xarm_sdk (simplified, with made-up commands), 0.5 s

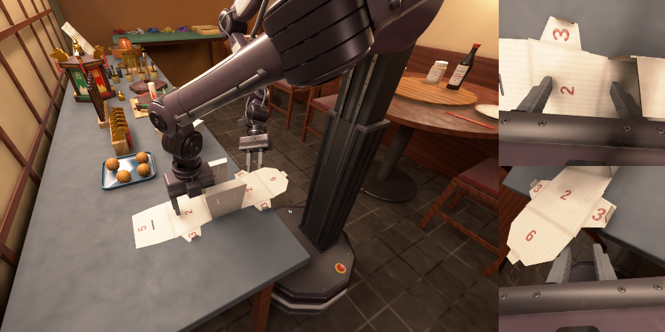R 237 -72 760, 39 66 -64, 61 -71 -36, 30. L 468 -7 774, 0 -7 -100, -100 2 0, 80. Base. Camera 544 431 1237, -39 -69 -61, -88 48 2
right.set_servo_cartesian([237.3, -72.0, 759.7, -150.9, -42.9, 19.8])
right.set_gripper_position(231)
left.set_servo_cartesian([468.0, -6.8, 773.9, 179.9, -3.8, -90.9])
left.set_gripper_position(621)
base.move(0.0, 0.0, 0.0)

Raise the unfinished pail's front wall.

right.set_servo_cartesian([289.1, -74.7, 808.2, -150.8, -42.8, 19.2])
right.set_gripper_position(232)
left.set_servo_cartesian([468.0, -7.2, 768.2, 179.9, -4.1, -90.7])
base.move(0.0, 0.1, 0.0)
